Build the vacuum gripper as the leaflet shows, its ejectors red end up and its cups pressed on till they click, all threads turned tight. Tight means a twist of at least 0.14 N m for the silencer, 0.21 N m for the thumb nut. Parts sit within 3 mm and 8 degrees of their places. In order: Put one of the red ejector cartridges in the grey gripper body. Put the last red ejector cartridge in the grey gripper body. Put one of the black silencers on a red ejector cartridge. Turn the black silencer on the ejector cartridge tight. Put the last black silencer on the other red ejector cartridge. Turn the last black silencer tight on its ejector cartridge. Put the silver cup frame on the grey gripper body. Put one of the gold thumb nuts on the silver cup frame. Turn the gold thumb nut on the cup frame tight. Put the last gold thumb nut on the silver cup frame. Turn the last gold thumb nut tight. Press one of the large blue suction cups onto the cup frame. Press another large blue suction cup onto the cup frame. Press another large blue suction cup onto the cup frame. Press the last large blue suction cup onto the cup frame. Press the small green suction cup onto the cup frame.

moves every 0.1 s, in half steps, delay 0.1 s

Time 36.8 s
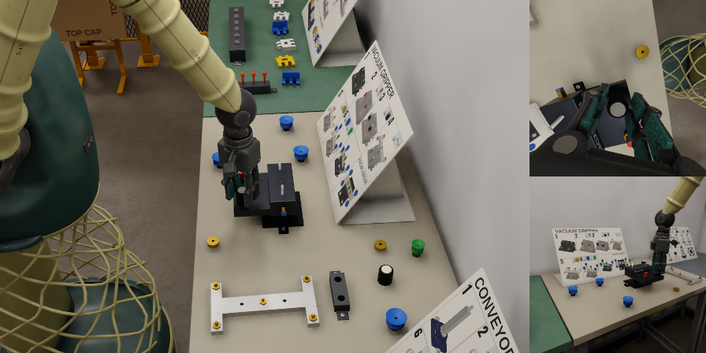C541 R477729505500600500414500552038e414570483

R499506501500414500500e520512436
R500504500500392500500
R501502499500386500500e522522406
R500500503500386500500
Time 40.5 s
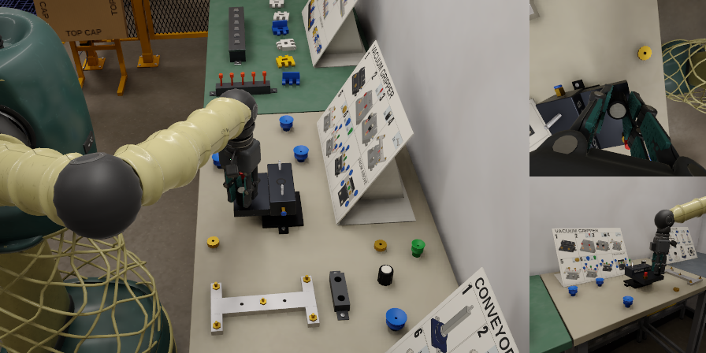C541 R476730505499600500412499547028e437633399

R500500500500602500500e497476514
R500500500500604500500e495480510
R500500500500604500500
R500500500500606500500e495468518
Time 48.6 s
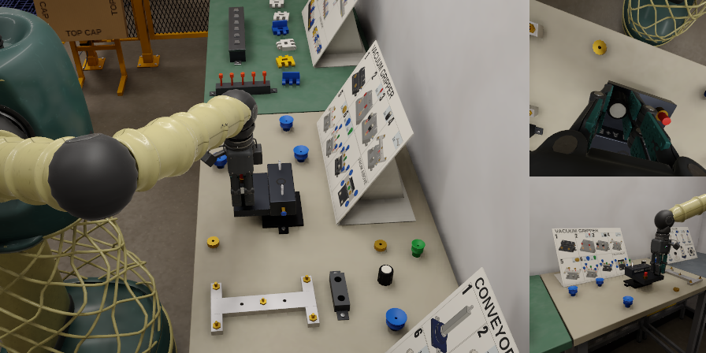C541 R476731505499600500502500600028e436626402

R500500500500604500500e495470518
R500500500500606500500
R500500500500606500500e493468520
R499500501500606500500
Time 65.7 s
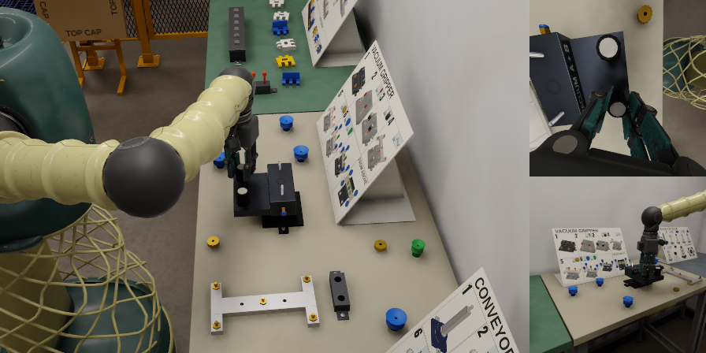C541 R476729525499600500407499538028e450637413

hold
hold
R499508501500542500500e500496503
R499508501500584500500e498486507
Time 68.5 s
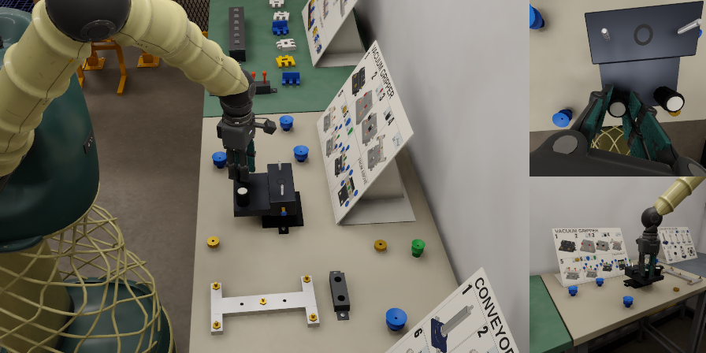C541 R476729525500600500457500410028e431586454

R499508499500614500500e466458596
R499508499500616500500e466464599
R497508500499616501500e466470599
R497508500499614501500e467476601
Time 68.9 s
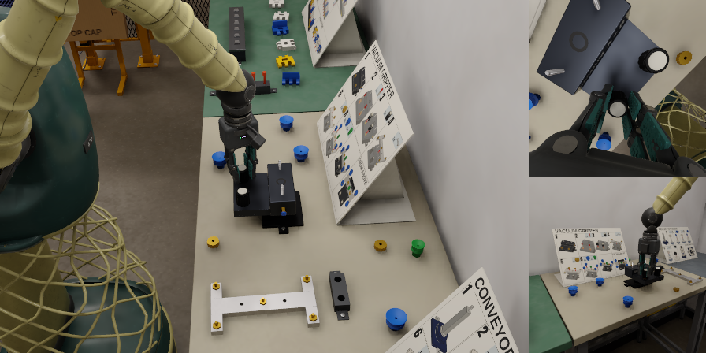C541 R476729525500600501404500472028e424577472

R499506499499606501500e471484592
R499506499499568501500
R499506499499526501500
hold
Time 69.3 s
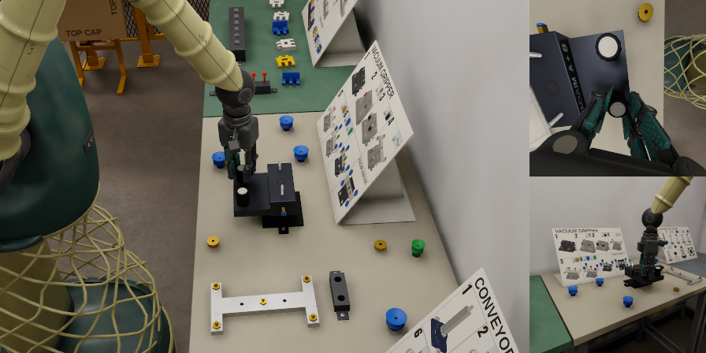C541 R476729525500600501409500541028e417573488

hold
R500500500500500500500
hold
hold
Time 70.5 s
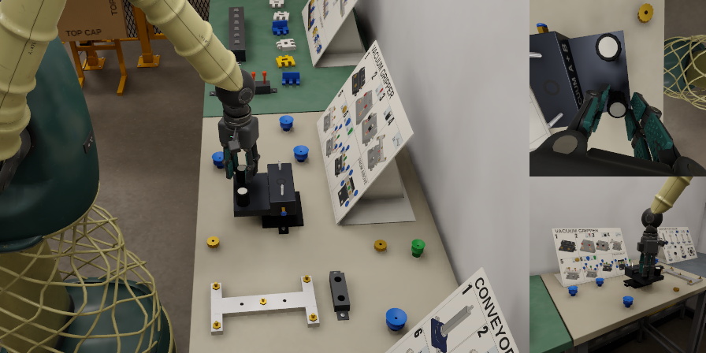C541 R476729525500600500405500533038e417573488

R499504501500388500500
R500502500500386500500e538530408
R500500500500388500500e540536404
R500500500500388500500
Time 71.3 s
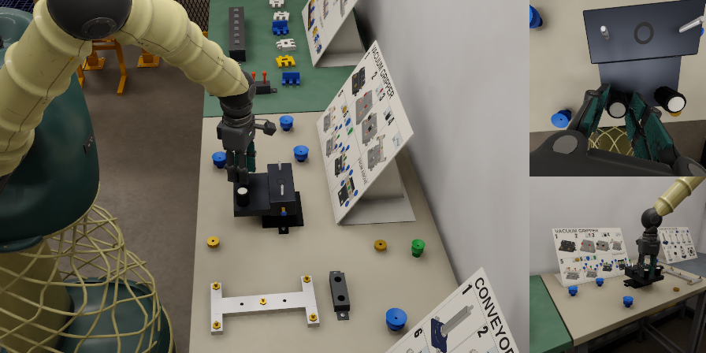C541 R476730525500600500477500403038e432587453

R500502500500388500500e531558431
R499500501500388500500
R499500501500388500500e527558443
R500500503500388500500
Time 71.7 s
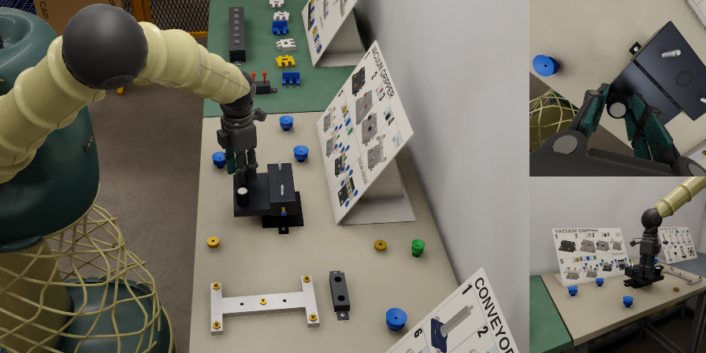C541 R476730525500600500557500418038e438599438

R501502501500390500500e522554456
R500500500500392500500
R499500499500392500500e516548464
R499500501500392500500
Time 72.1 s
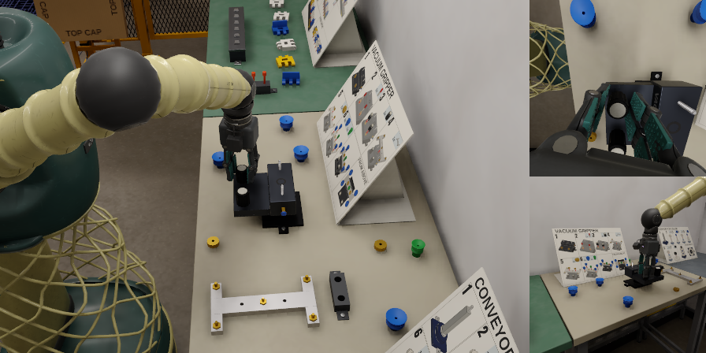C541 R476730525499600500599500486038e443610428

R500502500500394500500e514546471
R501500501500394500500
R500500500500392500500e512542475
R499500501500392500500
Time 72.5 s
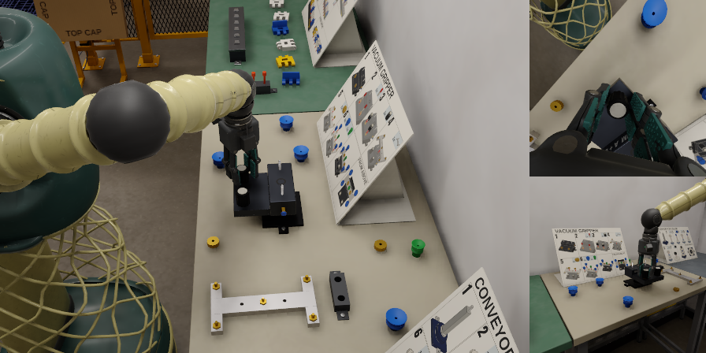C541 R476730525499600500579501561038e445619422

R499502501500392500500e511540479
R500500500500392500500
R500500500500394500500e509536483
R500500500500394500500
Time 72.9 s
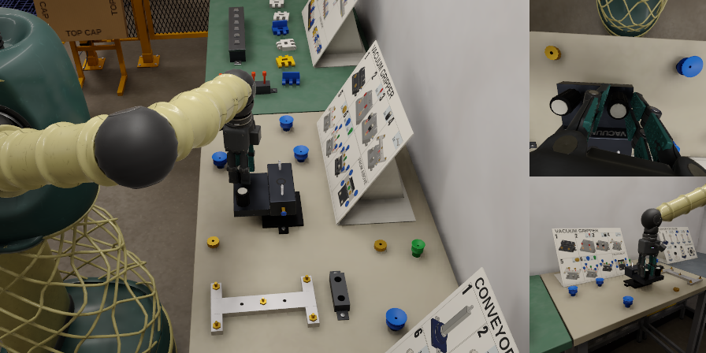C541 R476730525499600500510501599038e448627417

R500502500500394500500e508532485
R499500501500396500500e508532485
R499500501500396500500
R500500500500398500500e506530489
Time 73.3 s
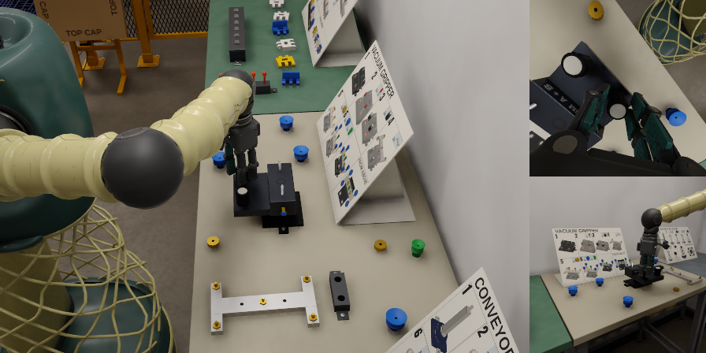C541 R475730525499600500437500578038e449634414

R501500501500414500462
R500502500500452500500
hold
hold
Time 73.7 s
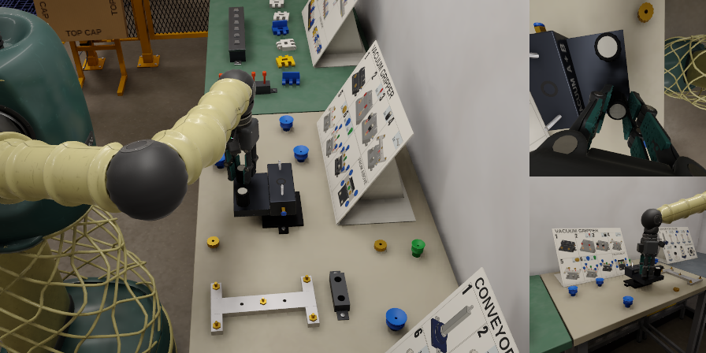C541 R476731525499600500407500537028e450639413

hold
hold
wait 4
R500500500500542500500e498492504
R500500500500586500500
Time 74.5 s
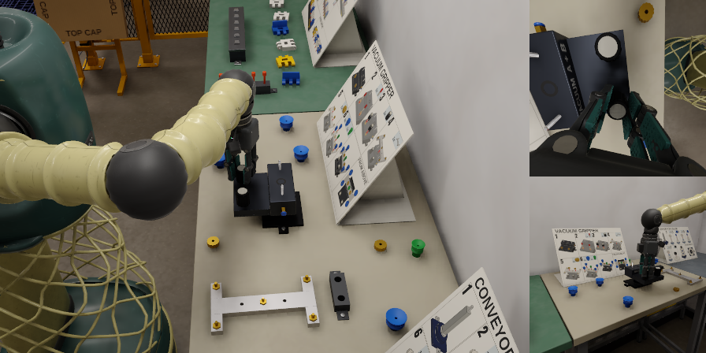C541 R476731525499600500409500541028e450639413

R500500500500602500500e494474508
R500500500500602500500
R500500500500602500500e494474511
R500500500500604500500
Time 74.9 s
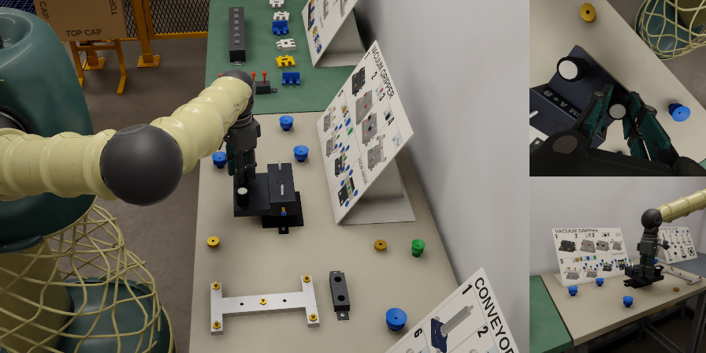C541 R475731525499600500461500592028e449633415

R500500500500604500500e492472512
R500500500500606500500
R500500500500608500500e491468514
R499500499500608500500
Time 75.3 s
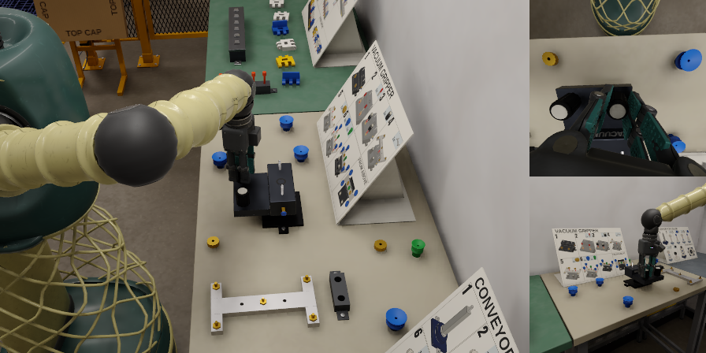C541 R475731525499600500538501593028e448627418

R499500499500608500500e489464518
R499500499500608500500
R499500499500608500500e488462522
R499500499500608500500
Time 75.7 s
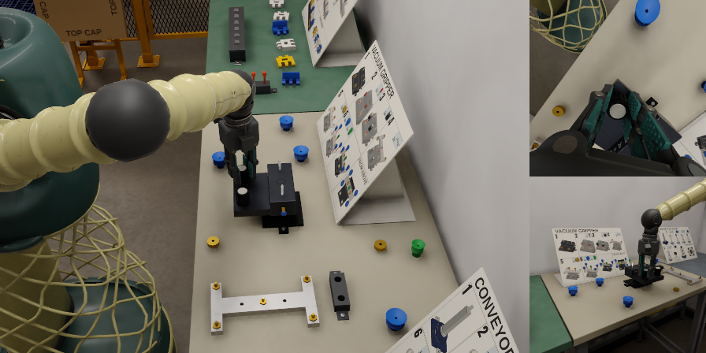C541 R476731525499600500593500537028e445619422

R499500499500608500500e487458528
R499500499500608500500
R499500499499608501500e484454536
R499500499499610501500
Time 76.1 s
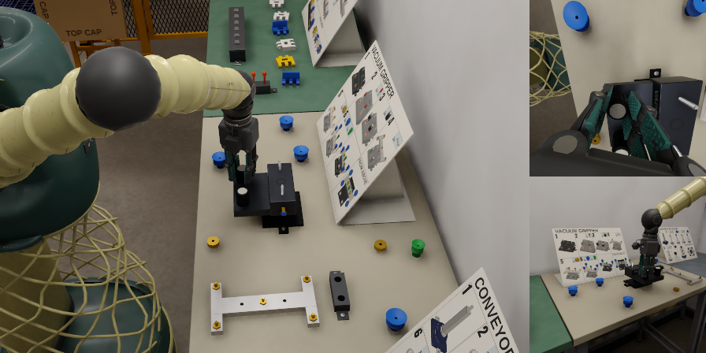C541 R476731525500600500591500459028e443610428

R499500499499612501500e480450546
R497500497499612501500
R496500498499612501500e475446556
R497500500499614501500
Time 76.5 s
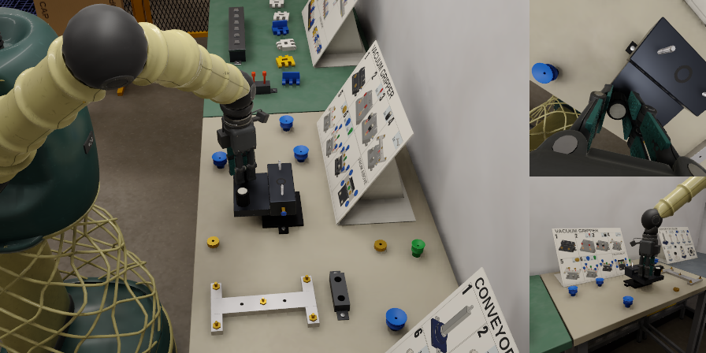C541 R476731525500600500531500405028e438599438

R497500500501614501500e472446567
R497500500501614501500e472448570
R497500500500612500500e468450578
R497500500500612500500
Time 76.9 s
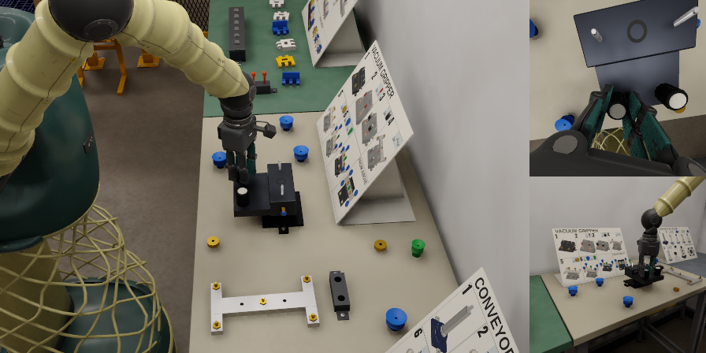C541 R476730525500600500449500414028e432587452

R497500500500614500500e464456588
R497500500500614500500
R497500500499614501500e463466593
R497500500499614501500
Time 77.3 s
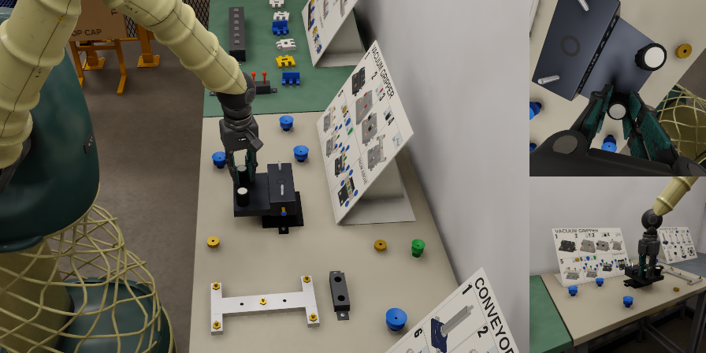C541 R476730525500600501402500481028e425578470

R497500500499608501500e468478589
R499500501499570501500
R499500501499526501500
hold
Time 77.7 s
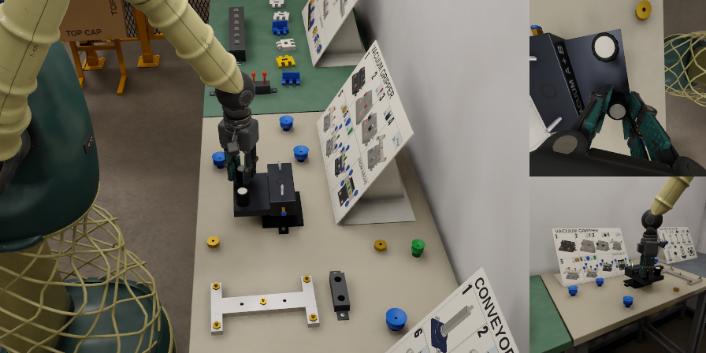C541 R476730525500600500410500543028e419573487

hold
R499500501499500501510
hold
hold
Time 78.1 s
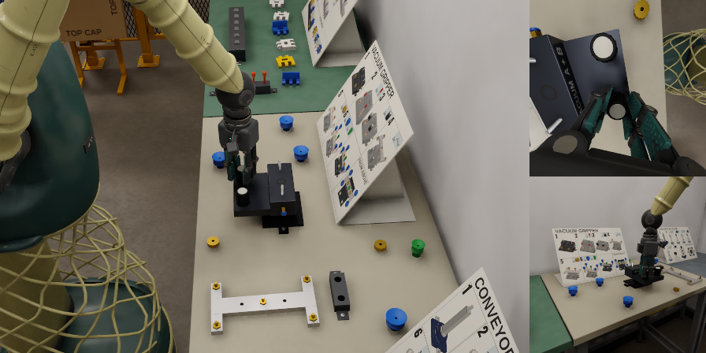C541 R476730525500600500410500544035e419573488

R500500500
R500500500500478500500
R500498500500434500500e519512444
R500498500500400500500
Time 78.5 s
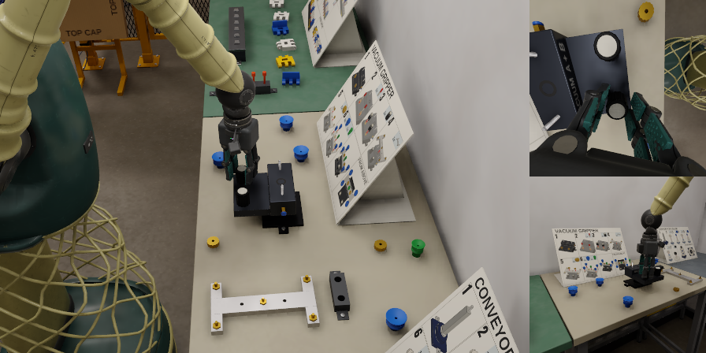C541 R476730525500600500405500532038e419574487

R501500499500388500500e535526408
R500502500500388500500
R500500503500388500500e537540407
R499500501500388500500
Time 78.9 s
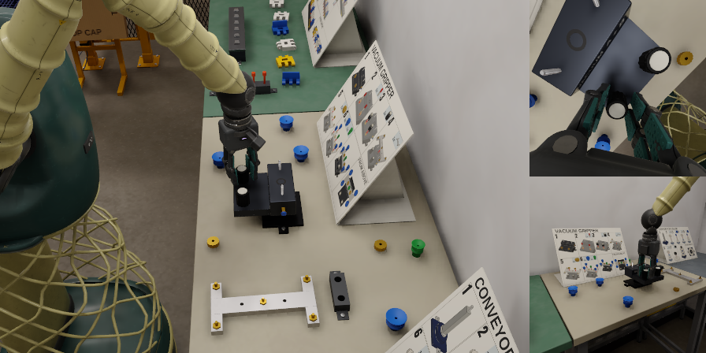C541 R476730525500600500412500452038e426579469

R500500500500388500500e536550412
R500500500500388500500
R500500500500388500500e535556422
R500502500500388500500
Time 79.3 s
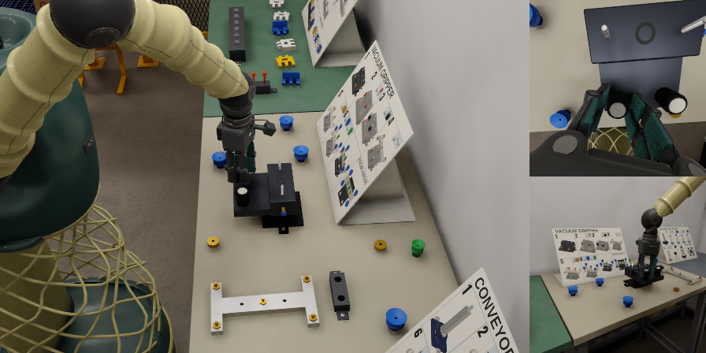C541 R476730525500600500478500402038e433589450

R500502500500386500500e530558435
R499500501500386500500
R499500501500388500500e524558446
R501500501500390500500
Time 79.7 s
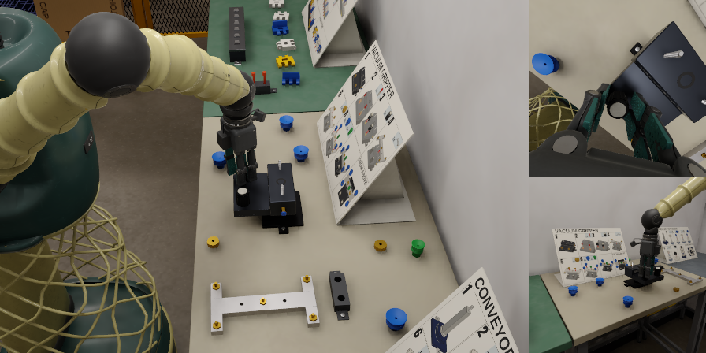C541 R475731525500600500559500419038e439601436

R501502501500390500500e520552460
R500500500500392500500e519550464
R499500501500392500500
R500500500500392500500e515544472
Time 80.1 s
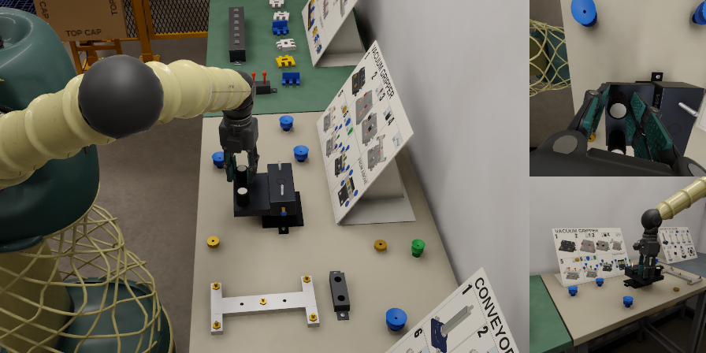C541 R476731525500600500599500487038e443612426

R499500501500392500500e514546474
R500502500500392500500
R500500500500392500500e511538479
R499500501500392500500e511540479
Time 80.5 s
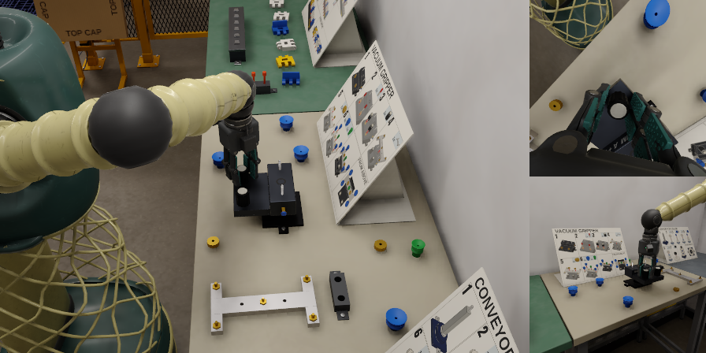C541 R476731525499600500578501563038e446621421

R500500500500392500500e511538482
R500500500500394500500e509534483
R501500501500396500500
R499502501500396500500e508532488
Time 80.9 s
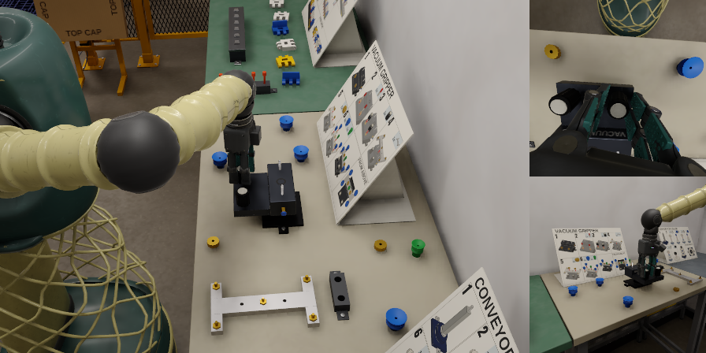C541 R476731525499600500509501600038e448629417

R499500501500396500500
R500500500500398500500e506530486
R500500500500398500500
R500502500500396500500e506528489
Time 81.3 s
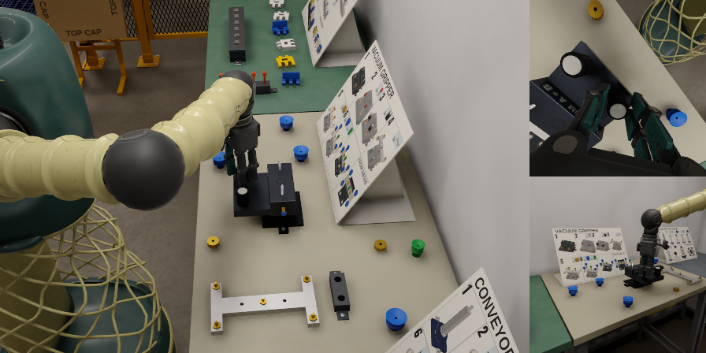C541 R476731525499600499437500578038e450635414

R500500500500412500462
R500500500500454500500
R499498501500486500500
hold
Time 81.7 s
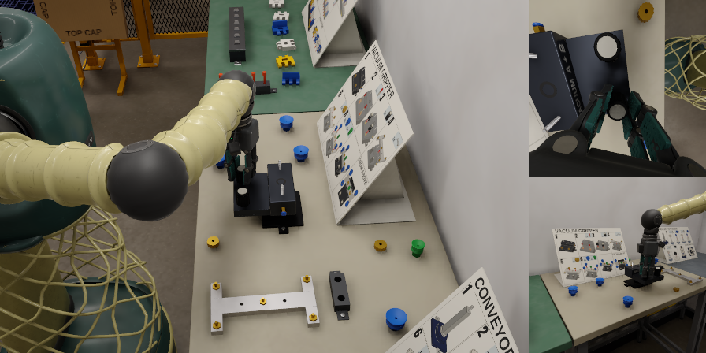C541 R475731525499600499407500538028e451639413

hold
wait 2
R500500503500544500500e500498500
R500500503500588500500
R501500501500604500500e494474508
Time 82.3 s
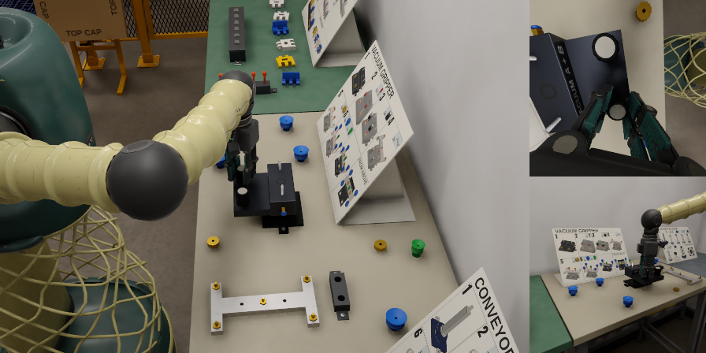C541 R475731525499600499413500549028e451639413

R501500501500606500500e494474508
R501500501500606500500
R501500501500606500500e492468512
R501500501500606500500e492472512
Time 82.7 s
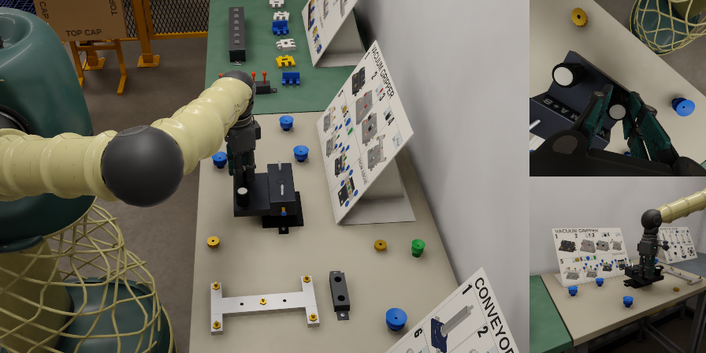C541 R475731525499600500472500596028e449633415

R500500500500606500500e492470512
R500500500499606499500e492468515
R501500499500606500500
R501500499500606500500e489464518
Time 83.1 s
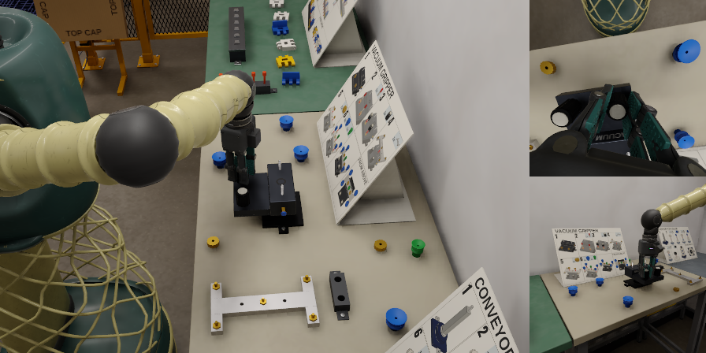C541 R475731525499600500548501588028e448626418

R501500499499606499500
R500500500499606499500e489460524
R499500499499608499500
R499500499500610500500e486456529
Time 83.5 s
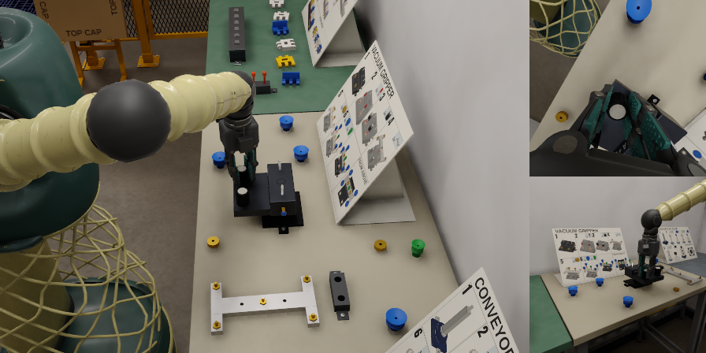C541 R476731525499600500596501527028e446619422

R499500499499610501500e486456532
R499500499499610501500e484454536
R499500499499610501500e483450540
R496500498499610501500e481448544
